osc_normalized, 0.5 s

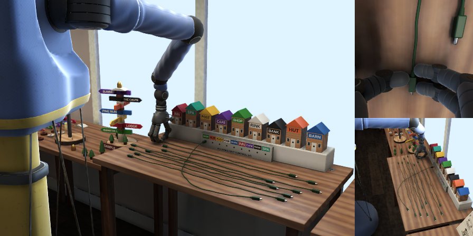R 878 -196 4, 1 4 -100, -92 39 0, 8, tips 0 -19 159, 15 9 161, -15 14 160. Base. Camera -1039 -843 649, 93 27 -25, 28 -96 0

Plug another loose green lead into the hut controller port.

[-0.023, -0.036, 0.058, 0.000, 0.000, 0.000, 1.00, 0.000, 0.118, -0.060, 0.000, -0.068, -0.047, 0.000, -0.092, -0.042, 0.000, 0.000, 0.000]
